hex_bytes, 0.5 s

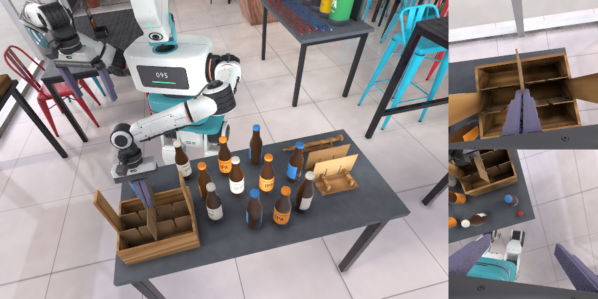R -480 483 741, 0 100 0, -98 0 22, 128. L -309 734 455, 7 95 -30, -97 0 -22, 2. Base. Camera 936, -5 73 68, 100 7 0

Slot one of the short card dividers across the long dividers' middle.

800800800800800800000782805975800800800FFB800800800
